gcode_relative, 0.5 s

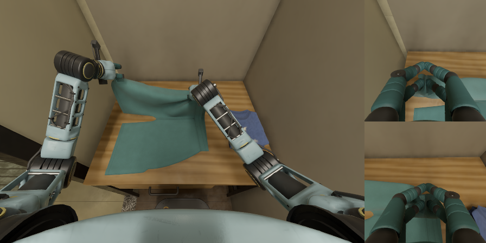R 607 -70 336, 74 0 -67, 0 -100 0, 0, tips 19 -3 130, 19 6 132, -19 9 128, -19 -7 128. L 627 291 436, 79 0 -61, 0 -100 0, 0, tips 19 3 131, 19 -6 132, -19 -8 128, -19 8 128. Base. Head 0 55. Camera 126 1 779, 57 0 -82, 0 -100 0

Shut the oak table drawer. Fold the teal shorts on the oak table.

T1 G91 G1 X-24.2 Y0.6 Z19.1 A0.0 B-1.7 C0.1 S0.0
T2 G91 G1 X-40.5 Y0.3 Z32.4 A0.0 B-1.8 C0.1 S0.5
